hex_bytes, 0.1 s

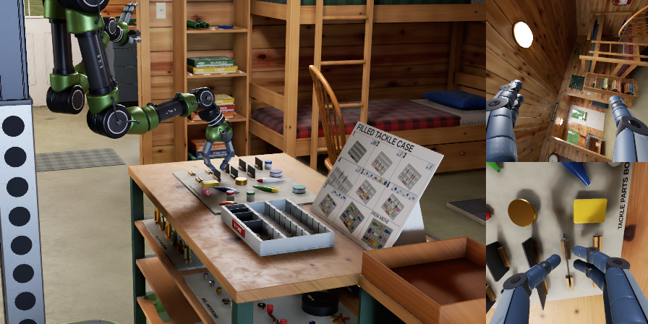R -78 660 2388, -5 100 -2, -94 -5 -35, 18, tips 0 -18 145, 12 18 146, -12 16 146. L -421 240 2962, 35 -29 89, 10 96 27, 126, tips 0 75 145, 12 -74 147, -12 -74 147. Base. Camera 718, 0 26 97, 100 -1 0

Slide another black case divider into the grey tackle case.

800800826800800800EB98008188008007EE8008007F2802800800800800800800000800800800800800800800800800800800800
